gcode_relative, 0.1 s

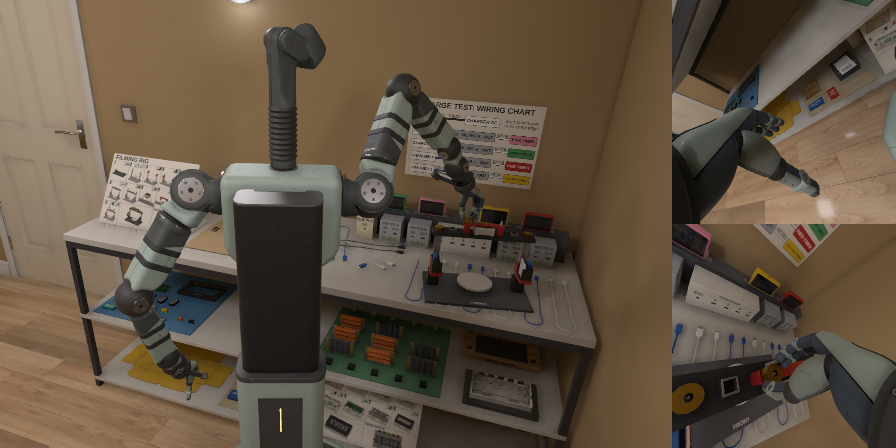R 357 -567 1049, 1 0 -100, 48 -88 0, 30, tips 12 18 105, 19 61 105, 5 60 105, -8 34 55. L 167 304 527, 1 -2 -100, -100 0 -1, 81, tips 13 10 103, 18 -89 104, 3 -90 105, -11 -90 102. Base. Camera -1029 -68 1620, 91 -5 -40, -4 -100 3

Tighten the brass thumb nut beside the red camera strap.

T1 G91 G1 X0.2 Y-0.3 Z-0.4 A0.1 B0.1 C12.2 S30.0
